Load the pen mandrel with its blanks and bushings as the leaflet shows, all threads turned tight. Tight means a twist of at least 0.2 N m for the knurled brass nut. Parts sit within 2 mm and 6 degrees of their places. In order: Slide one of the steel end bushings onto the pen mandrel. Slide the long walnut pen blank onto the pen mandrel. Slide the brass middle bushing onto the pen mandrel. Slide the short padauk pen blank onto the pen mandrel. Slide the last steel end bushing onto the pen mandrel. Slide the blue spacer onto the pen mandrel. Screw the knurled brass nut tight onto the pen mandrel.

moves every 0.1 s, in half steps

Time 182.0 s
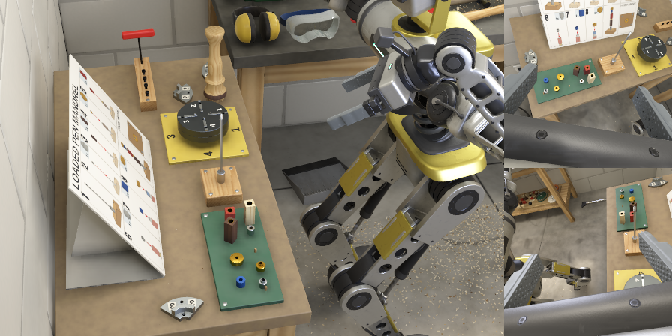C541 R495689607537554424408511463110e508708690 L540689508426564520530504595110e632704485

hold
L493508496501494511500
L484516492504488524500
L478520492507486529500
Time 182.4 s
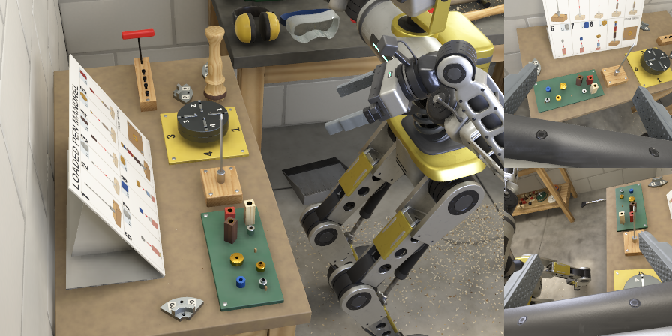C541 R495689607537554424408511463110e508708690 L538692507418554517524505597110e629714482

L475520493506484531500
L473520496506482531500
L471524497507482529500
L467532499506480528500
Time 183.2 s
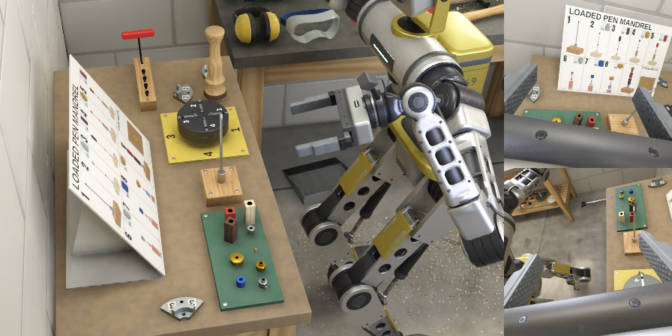C541 R495689607537554424408511463110e508708690 L522707512405530495495500600110e612744482

L477528531501496480500e493432484
L484522523502498478500e469452490
L483522527503498474500
L478526539503500468500
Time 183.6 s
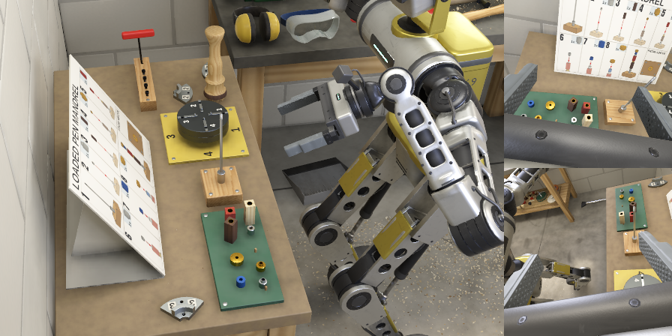C541 R495689607537554424408511463110e508708690 L518712519412547494493499600110e604733479

L476528545502502466500
L476528545502500463500
L478528546502500463500e414464523
L478528546501500464500e437450520
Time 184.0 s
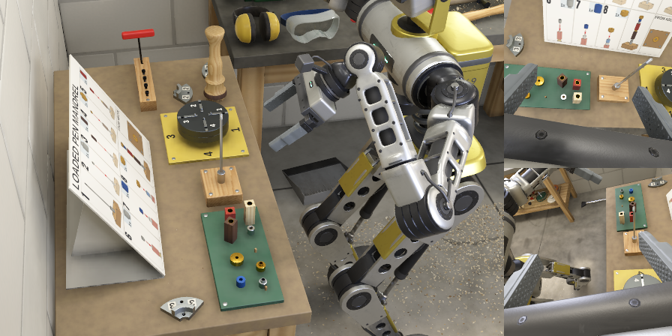C541 R495689607537554424408511463110e508708690 L512719529428569495493500600110e581729484

L483524540501500467500e448456519
Re500500500 L485520534502500473500e459464518
L489514522501500483500e476474514
hold
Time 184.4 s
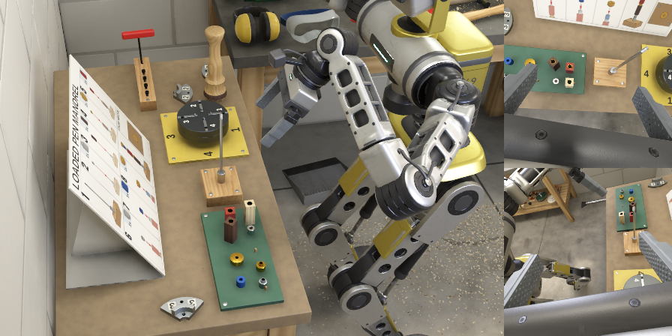C541 R495689607537554424408511463110e508708690 L509723535441581495493501600110e572721488

hold
L500500500
L499500502500502500494
L499508492502504501500
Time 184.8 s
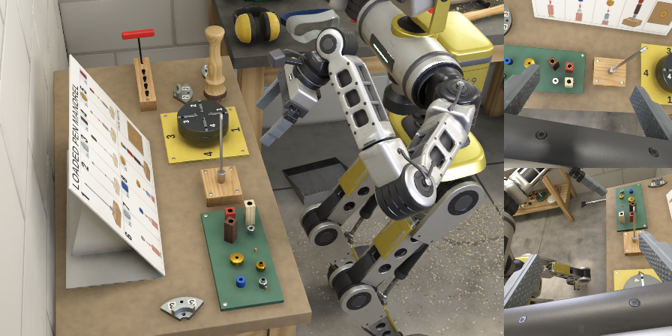C541 R495689607537554424408511463110e508708690 L509723535441581496494500600104e572721488

L499520476503510503487e546506478
L500536456502518504500e580516462
L500552438501526508486e606534463
L500564425502530510500
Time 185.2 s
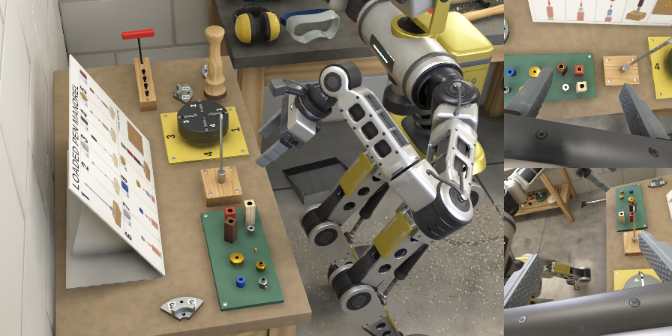C541 R495689607537554424408511463110e508708690 L509732524438578507509499600077e587725481

L501566423504530511487
L501566423504532511500
L501566423502532510486
L499564422502532510500
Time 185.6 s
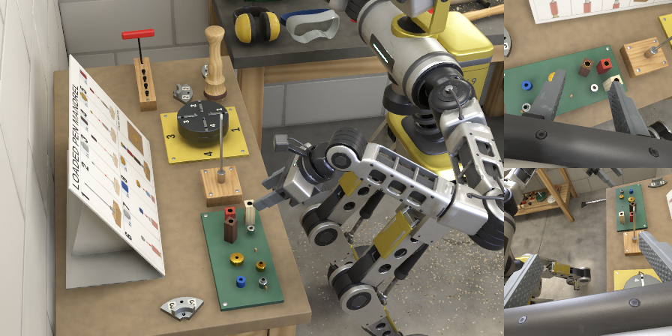C541 R495689607537554424408511463110e508708690 L509745509436574522530497595050e610728479

L499564422503532513487
L501566423503532513500
L503564424502532510495
L501554439501526508500
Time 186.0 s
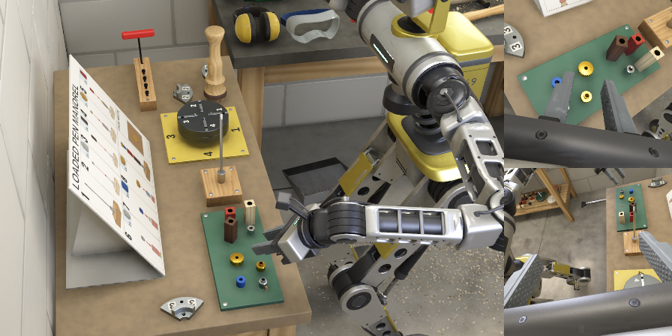C541 R495689607537554424408511463110e508708690 L510761490438567541554498584032e615729479

L501538457499518507500
L502522476499512504500
hold
hold
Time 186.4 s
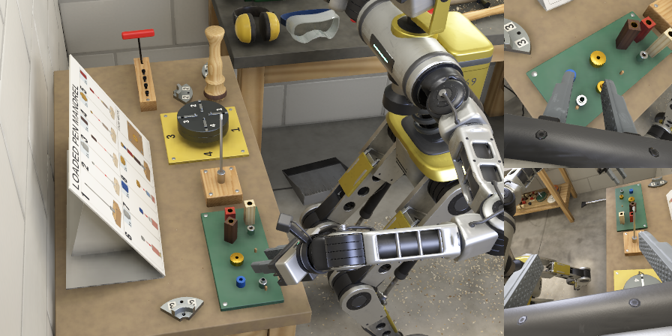C541 R495689607537554424408511463110e508708690 L510765486439565545560500580032e613732479

hold
L500502500
L502520501500508500500
L503540503500516500500
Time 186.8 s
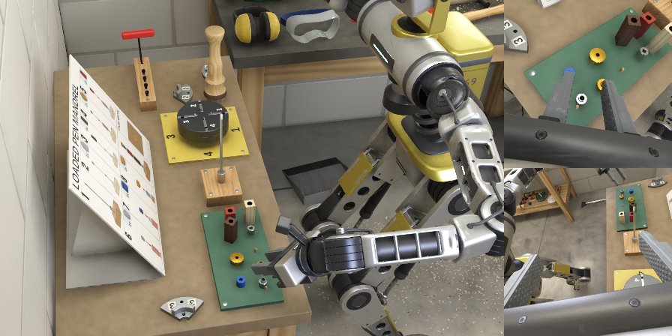C541 R495689607537554424408511463110e508708690 L510768486441565548563500578032e612733479

L500554503500512500500
L499558502
L500548500
L500532500
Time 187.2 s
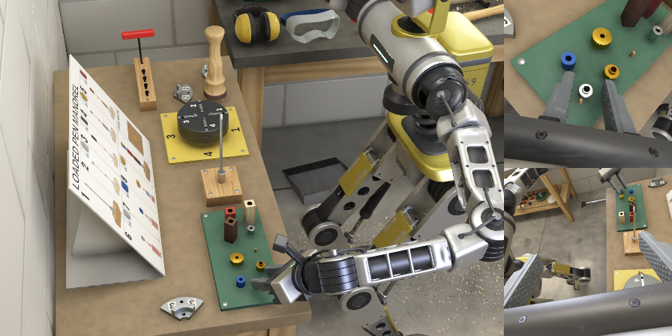C541 R495689607537554424408511463110e508708690 L510779486443565550566500575032e610737480

L501516498
hold
L500500500
L500500500498500499468
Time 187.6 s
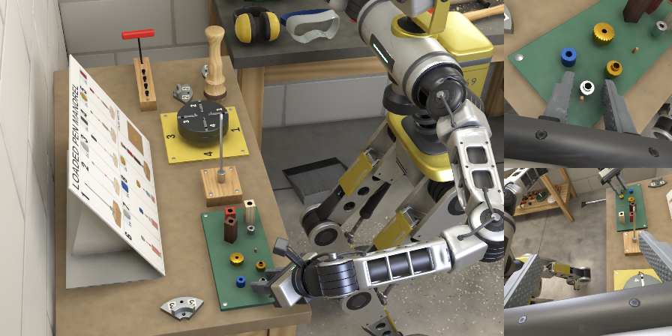C541 R495689607537554424408511463110e508708690 L510780486443565550566500575032e610737480

hold
hold
hold
L500498500
L500484500
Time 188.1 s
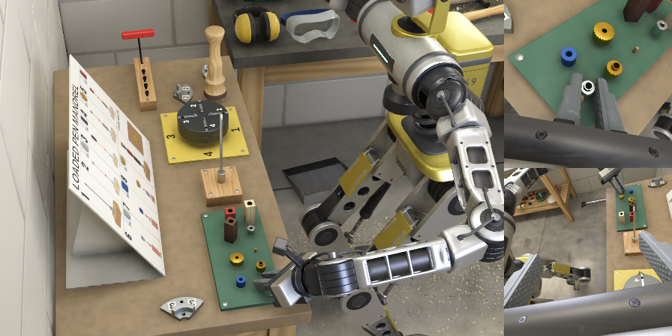C541 R495689607537554424408511463110e508708690 L510780486443566549566500575015e610737480

L500466500
L500442500
L499426504
L493418521500494500500
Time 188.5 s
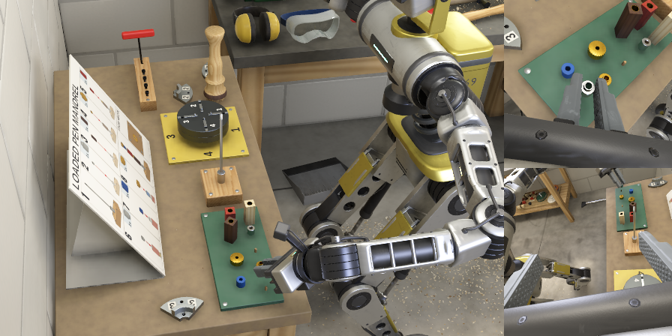C541 R495689607537554424408511463110e508708690 L510769486443566549566501575015e611734479

L485418540503484500500
L479430558502476501500
L474444572500470500500
L472452578500468500500
